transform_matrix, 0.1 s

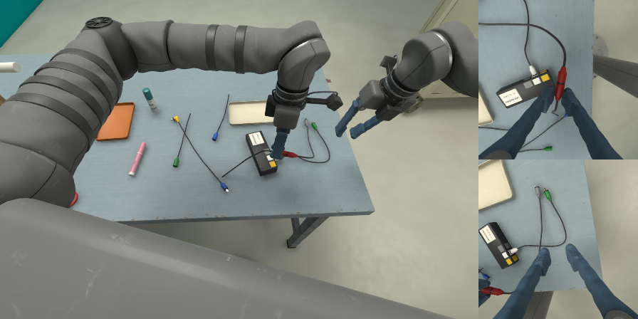R 534 -171 140, 8 19 -98, 23 -96 -17, 28. L 424 3 136, -13 -1 -99, -99 -2 13, 13. Camera 87 17 612, 51 13 -85, 25 -97 0
right matrix: 0.971 0.226 0.083 0.534 0.208 -0.960 0.189 -0.171 0.122 -0.166 -0.978 0.140; gripper: 0.028
left matrix: 0.025 -0.991 -0.134 0.424 -1.000 -0.024 -0.014 0.003 0.010 0.134 -0.991 0.136; gripper: 0.013

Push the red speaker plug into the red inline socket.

right matrix: 0.811 0.583 0.057 0.553 0.574 -0.810 0.118 -0.163 0.115 -0.063 -0.991 0.134
left matrix: -0.190 -0.982 0.012 0.418 -0.979 0.188 -0.077 0.005 0.074 -0.026 -0.997 0.137; gripper: 0.000
